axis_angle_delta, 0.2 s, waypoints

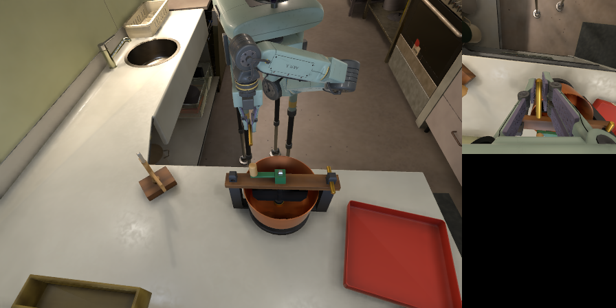R 554 -212 1123, 1 -1 -100, 22 98 -1, 11. Base. Camera 1110 -326 1672, -63 4 -77, 21 97 -12

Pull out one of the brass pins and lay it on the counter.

position: -1.2 4.7 0.9; rotation: 0.11 0.12 0.99 4.1; gripper: 0.7
base: 0.0 0.0 0.0
